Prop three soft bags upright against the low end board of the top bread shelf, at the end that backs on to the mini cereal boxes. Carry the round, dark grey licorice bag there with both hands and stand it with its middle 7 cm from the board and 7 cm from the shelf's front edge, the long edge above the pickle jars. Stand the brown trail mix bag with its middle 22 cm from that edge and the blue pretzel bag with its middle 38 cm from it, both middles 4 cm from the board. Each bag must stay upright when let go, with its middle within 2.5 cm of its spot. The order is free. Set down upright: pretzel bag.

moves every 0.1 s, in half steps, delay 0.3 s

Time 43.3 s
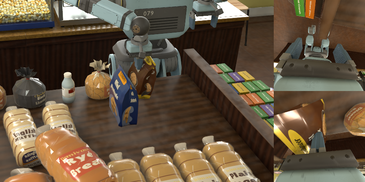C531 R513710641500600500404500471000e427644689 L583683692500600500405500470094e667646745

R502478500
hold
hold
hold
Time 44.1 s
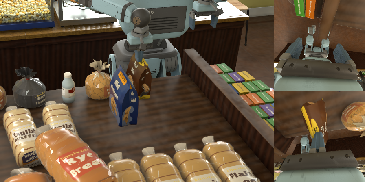C531 R513701641500600500404500471000e427640690 L583683692500600500405500470094e667646745

hold
hold
R496484499
R493470497500500500540
R496460499500500500540
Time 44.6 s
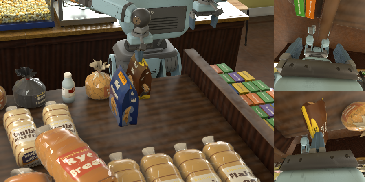C531 R513701641500600500404500471000e427640690 L583683692500600500405500470094e667646745

R500458500500500500540
R504460501500500500540
R507466503500500500540
R504482501500500500536
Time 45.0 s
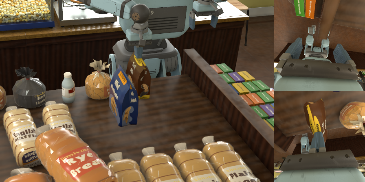C531 R512696641500600500404500471008e426639692 L583683692500600500405500470094e667646745

hold
hold
R500500500
hold
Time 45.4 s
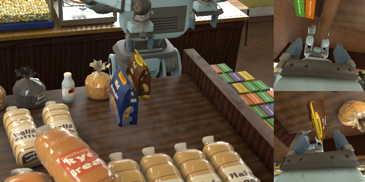C531 R513689641500600500404500471084e427637693 L583683692500600500405500470094e667646745

hold
hold
hold
R500516498
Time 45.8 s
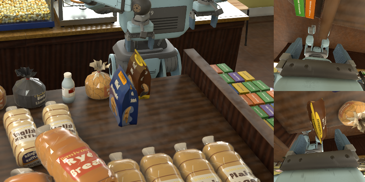C531 R513689641500600500404500471084e427637693 L583683692500600500405500470094e667646745

R500534498
R500552498e501512494
R500566498
R502564500
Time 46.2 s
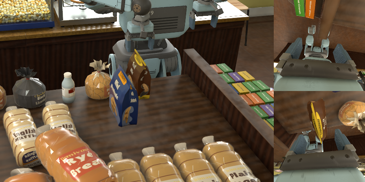C531 R513690641500600500404500471084e427637692 L583682692500600500405500470094e667646745

R500556500500500500497
R500542500
R500530500
R500516500500500500497
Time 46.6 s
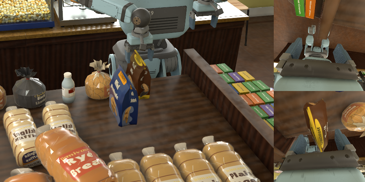C531 R513703641500600500404500471084e427641690 L583683692500600500405500470094e667646745

hold
R500498500500500500497
hold
R500500500500500500497
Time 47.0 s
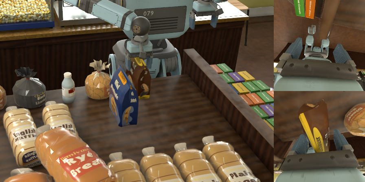C531 R513710641500600500404500471078e427644688 L583683692500600500405500470094e667646745

hold
R500500500500500500497
hold
R500500500500500500497
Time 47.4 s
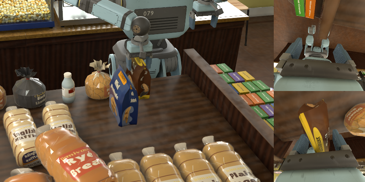C531 R513710641500600500404500471072e427644689 L583683692500600500405500470094e667646745

hold
R500500500500500500497
hold
R500500500500500500497
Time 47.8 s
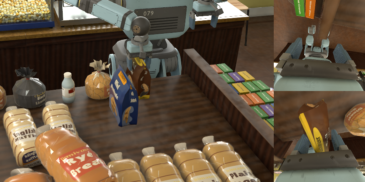C531 R513710641500600500404500471066e427644689 L583683692500600500405500470094e667646745

hold
R500500500500500500497
hold
R500500500500500500497
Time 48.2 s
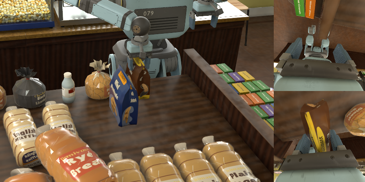C531 R513710641500600500404500471060e427644689 L583683692500600500405500470094e667646745

hold
R500500500500500500497
hold
R500500498500500500497
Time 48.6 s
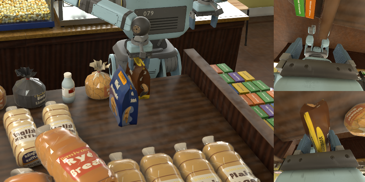C531 R513710641500600500404500471055e427644689 L583683692500600500405500470094e667646745

hold
R500500500500500500497
hold
R500500500500500500497
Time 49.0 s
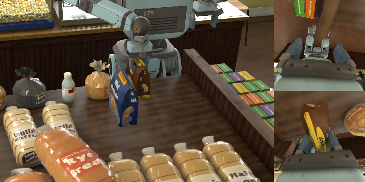C531 R513710641500600500404500471050e427644688 L583683692500600500405500470094e667646745

hold
R500500500500500500497
hold
R500500500500500500497
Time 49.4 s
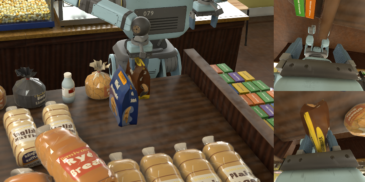C531 R513710641500600500404500471045e427644688 L583683692500600500405500470094e667646745

hold
R500500500500500500497
hold
R500500500500500500497
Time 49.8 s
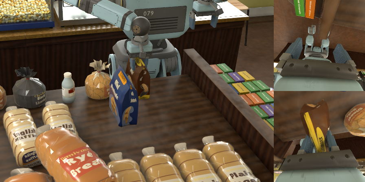C531 R513710641500600500404500471041e427644688 L583683692500600500405500470094e667646745

hold
R500500500500500500497
hold
R500498500500500500497
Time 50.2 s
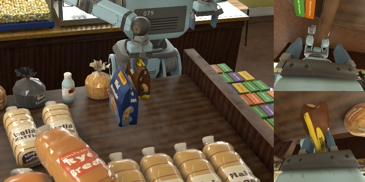C531 R513710641500600500404500471037e427644688 L583683692500600500405500470094e667646745

hold
R500500500500500500497
R500500500
R500500500500500500497
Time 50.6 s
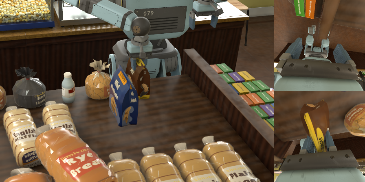C531 R513710641500600500404500471033e427644688 L583683692500600500405500470094e667646745

hold
R500498500500500500497
hold
R500500500500500500497
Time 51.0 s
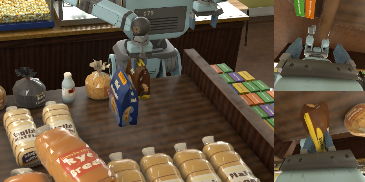C531 R513710641500600500404500471029e427644688 L583683692500600500405500470094e667646745

R500500500
R500498500500500500497
hold
hold
R500500500500500500497
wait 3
R500482502500500500497
R500464502
